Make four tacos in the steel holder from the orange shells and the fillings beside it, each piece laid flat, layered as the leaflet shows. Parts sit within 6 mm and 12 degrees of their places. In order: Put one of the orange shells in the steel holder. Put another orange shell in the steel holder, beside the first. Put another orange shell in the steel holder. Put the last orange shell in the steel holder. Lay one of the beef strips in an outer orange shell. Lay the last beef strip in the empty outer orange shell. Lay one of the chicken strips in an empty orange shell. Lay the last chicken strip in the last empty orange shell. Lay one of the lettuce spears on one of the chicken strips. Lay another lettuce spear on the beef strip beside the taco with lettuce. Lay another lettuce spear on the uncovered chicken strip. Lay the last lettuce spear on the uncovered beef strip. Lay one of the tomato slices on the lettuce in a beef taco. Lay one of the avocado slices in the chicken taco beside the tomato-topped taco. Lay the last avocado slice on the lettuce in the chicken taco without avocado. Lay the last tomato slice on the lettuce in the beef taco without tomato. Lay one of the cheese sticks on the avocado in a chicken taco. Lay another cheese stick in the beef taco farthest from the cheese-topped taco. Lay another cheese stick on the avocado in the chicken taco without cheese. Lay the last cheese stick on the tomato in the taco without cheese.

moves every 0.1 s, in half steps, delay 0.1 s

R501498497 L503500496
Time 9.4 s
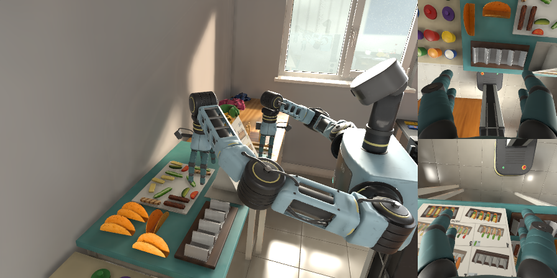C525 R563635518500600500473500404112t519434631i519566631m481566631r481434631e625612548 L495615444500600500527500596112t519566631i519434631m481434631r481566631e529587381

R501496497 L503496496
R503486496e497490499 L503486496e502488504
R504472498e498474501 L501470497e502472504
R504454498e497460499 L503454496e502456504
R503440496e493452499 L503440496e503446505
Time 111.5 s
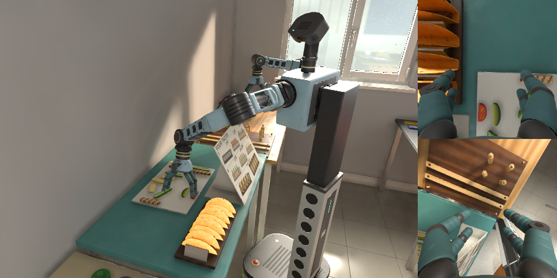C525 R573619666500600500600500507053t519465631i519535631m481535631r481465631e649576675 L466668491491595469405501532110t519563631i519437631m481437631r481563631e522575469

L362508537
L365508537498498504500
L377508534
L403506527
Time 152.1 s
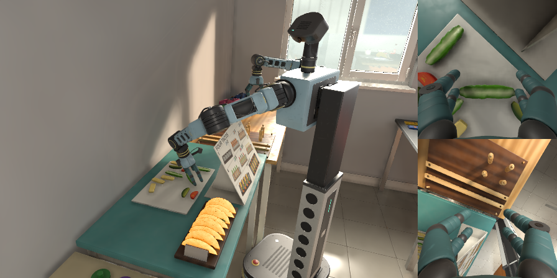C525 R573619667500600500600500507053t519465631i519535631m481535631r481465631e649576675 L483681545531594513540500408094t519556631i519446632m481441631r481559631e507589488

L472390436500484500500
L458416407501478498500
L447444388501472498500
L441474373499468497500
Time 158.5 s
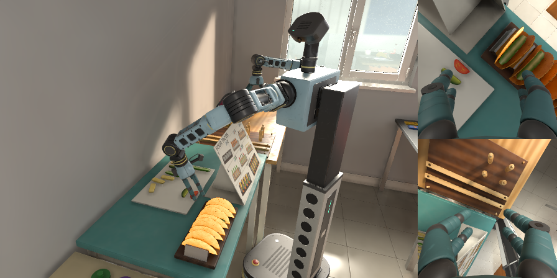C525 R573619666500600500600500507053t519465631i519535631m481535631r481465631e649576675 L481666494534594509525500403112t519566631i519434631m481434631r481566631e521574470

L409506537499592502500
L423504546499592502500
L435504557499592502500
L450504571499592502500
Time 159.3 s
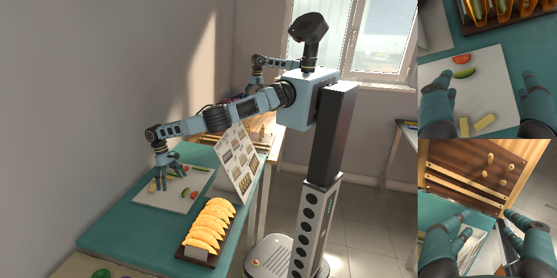C525 R573619666500600500600500507053t519465631i519535631m481535631r481465631e649576675 L460668511526594477433501426112t519566631i519434631m481434631r481566631e507588489

L492502608501592503500
L493502611499592502500
L493504611499592502500
L492504613499592502500
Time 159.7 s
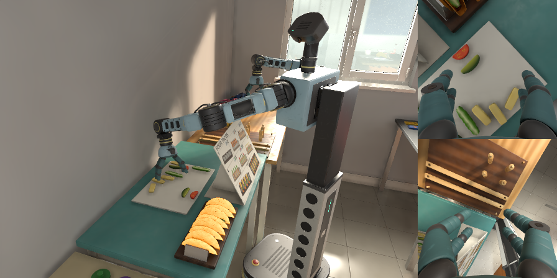C525 R573619666500600500600500507053t519465631i519535631m481535631r481465631e649576675 L458669528512594468406501467112t519566631i519434631m481434631r481566631e503591497

L494504614502592501500
L493504611502588501500
L493502606502584501500
L496502592500572500500
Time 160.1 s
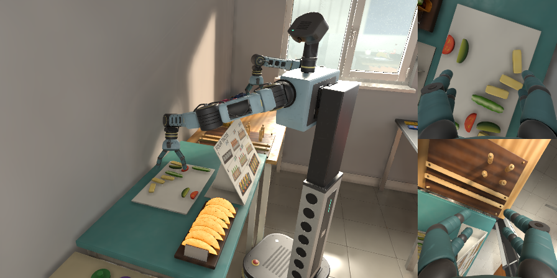C525 R573619667500600500600500507053t519465631i519535631m481535631r481465631e649576675 L456670545495594466401501515112t519566631i519434631m481434631r481566631e501593506

L497502572499556502500
L499500547501536503500
L499500524502520501500
hold
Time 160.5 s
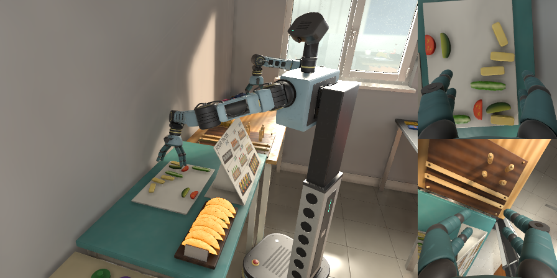C525 R573619667500600500600500507053t519465631i519535631m481535631r481465631e649576675 L455670556485594469410500544112t519566631i519434631m481434631r481566631e500594511

L502498501
L503498499
hold
hold
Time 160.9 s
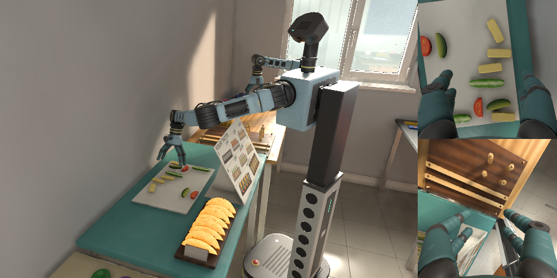C525 R573619667500600500600500507053t519465631i519535631m481535631r481465631e649576675 L455670557485594470411500546112t519566631i519434631m481434631r481566631e500594511

L503512499
L504526497499498502500
L504552497
L504570497500496500500
L504580497
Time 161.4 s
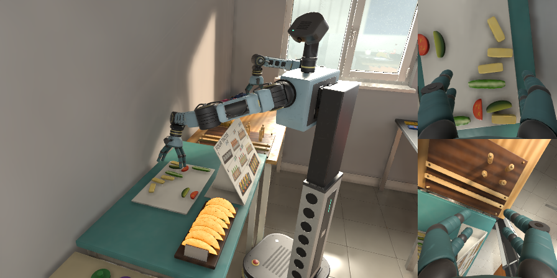C525 R573619667500600500600500507053t519465631i519535631m481535631r481465631e649576675 L455675557485594469411500545112t519566631i519434631m481434631r481566631e501597513

L504576497
L504562497
L503544499
L503526499
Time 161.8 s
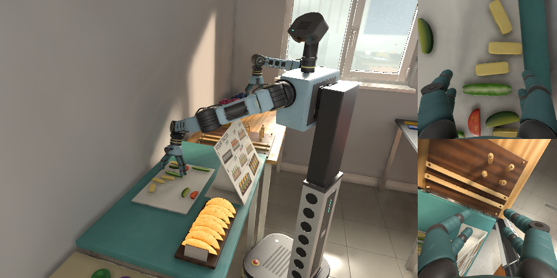C525 R573619667500600500600500507053t519465631i519535631m481535631r481465631e649576675 L455687557486594469410501544112t519566631i519434631m481434631r481566631e502602517

hold
hold
hold
Lt500495500i500505500m500505500r500495500
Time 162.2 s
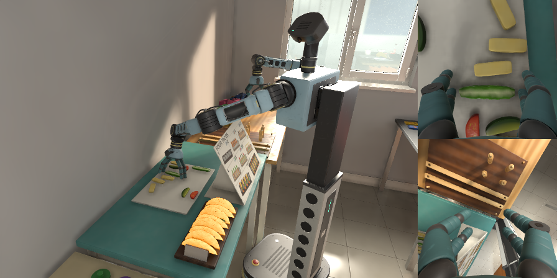C525 R573619667500600500600500507053t519465631i519535631m481535631r481465631e649576675 L455689557485594469410500544112t519566631i519434631m481434631r481566631e502602518

hold
Li500505500r500494500
Lt500497500i500504500m500505500r500495501
Lt500498500i500504501m500504501r500495502
Lt500498500m500504501r500495502
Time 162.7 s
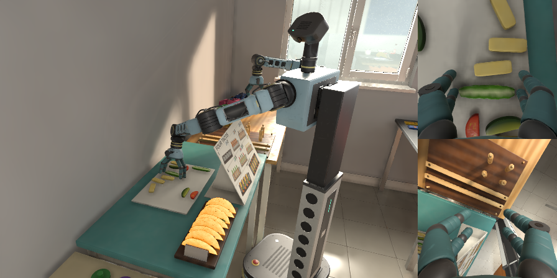C525 R573619667500600500600500507053t519465631i519535631m481535631r481465631e649576675 L455689557485594470410500544101t519559632i519441632m481439631r481562631e502602517

Li500503501r500494501
Lt500499500m500503501
Lm500503501r500495501
Lt500499500i500501500m500504501
Li500501500
Li500501500r500495501
Lt500501500i500497499m500502500r500498500
Li500497499
hold
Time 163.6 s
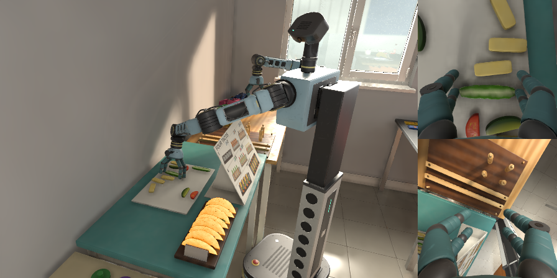C525 R573619667500600500600500507053t519465631i519535631m481535631r481465631e649576675 L455689557485594470410500544100t519558632i519442632m481440631r481560631e502602517

L503498499t500496500i500503500m500501500
L501486498m500500501
L501466498m500499500
L504432493t500501500m500505501r500494501
L508402484
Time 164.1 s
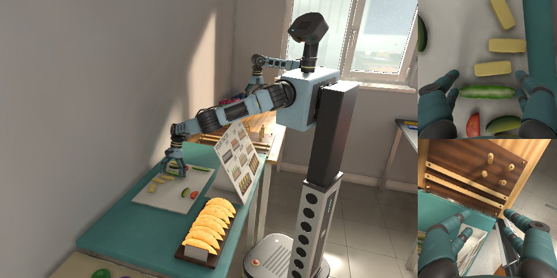C525 R573619667500600500600500507053t519465631i519535631m481535631r481465631e649576675 L455687557485594469410500544093t519554632i519445632m481439631r481559631e502601516

L518386460t500501500i500502500m500507501r500494501
L527390433500498500500t500499500
L538414403
L547444381498496499500
